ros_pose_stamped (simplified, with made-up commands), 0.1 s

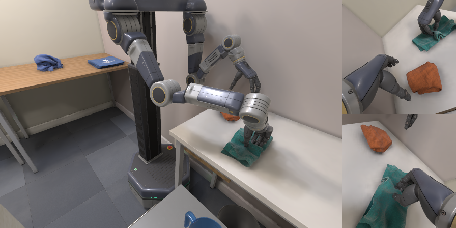R 586 -6 885, 0 3 -100, -1 100 3, 6, tips 16 27 124, 21 48 125, 5 48 126, -12 47 122, -27 49 109. L 426 203 982, 0 0 -100, -100 0 0, 96, tips 15 12 123, 21 -105 124, 4 -106 125, -13 -107 122, -28 -104 102. Base. Camera 728 -557 1313, -62 58 -54, 68 74 1
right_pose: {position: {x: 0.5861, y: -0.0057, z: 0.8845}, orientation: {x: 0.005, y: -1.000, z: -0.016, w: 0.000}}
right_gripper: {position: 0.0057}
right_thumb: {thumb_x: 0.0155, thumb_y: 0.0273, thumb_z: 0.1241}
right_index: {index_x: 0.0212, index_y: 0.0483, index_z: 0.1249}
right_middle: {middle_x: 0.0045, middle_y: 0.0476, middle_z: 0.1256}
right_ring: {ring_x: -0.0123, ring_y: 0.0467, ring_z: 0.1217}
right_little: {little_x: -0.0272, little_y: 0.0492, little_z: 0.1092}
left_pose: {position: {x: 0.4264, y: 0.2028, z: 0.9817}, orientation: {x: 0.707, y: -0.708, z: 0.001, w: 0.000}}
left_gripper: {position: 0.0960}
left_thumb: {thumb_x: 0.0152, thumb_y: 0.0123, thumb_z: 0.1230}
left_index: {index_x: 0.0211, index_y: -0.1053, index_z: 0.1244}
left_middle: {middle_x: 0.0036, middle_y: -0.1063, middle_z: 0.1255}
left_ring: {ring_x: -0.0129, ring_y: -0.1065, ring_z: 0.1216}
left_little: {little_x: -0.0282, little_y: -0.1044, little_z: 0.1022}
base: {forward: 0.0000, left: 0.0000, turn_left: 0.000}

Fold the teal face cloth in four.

right_pose: {position: {x: 0.5827, y: -0.0069, z: 0.9136}, orientation: {x: 0.004, y: -1.000, z: -0.017, w: 0.001}}
right_gripper: {position: 0.0000}
right_thumb: {thumb_x: 0.0168, thumb_y: 0.0458, thumb_z: 0.1191}
right_index: {index_x: 0.0198, index_y: 0.0383, index_z: 0.1203}
right_middle: {middle_x: 0.0048, middle_y: 0.0416, middle_z: 0.1225}
right_ring: {ring_x: -0.0120, ring_y: 0.0472, ring_z: 0.1217}
right_little: {little_x: -0.0270, little_y: 0.0498, little_z: 0.1092}
left_pose: {position: {x: 0.4266, y: 0.2030, z: 0.9818}, orientation: {x: 0.706, y: -0.708, z: 0.002, w: 0.001}}
left_thumb: {thumb_x: 0.0155, thumb_y: 0.0120, thumb_z: 0.1229}
left_index: {index_x: 0.0211, index_y: -0.1057, index_z: 0.1240}
left_middle: {middle_x: 0.0037, middle_y: -0.1061, middle_z: 0.1247}
left_ring: {ring_x: -0.0128, ring_y: -0.1067, ring_z: 0.1215}
left_little: {little_x: -0.0280, little_y: -0.1043, little_z: 0.1020}
base: {forward: 0.0001, left: 0.0000, turn_left: 0.000}
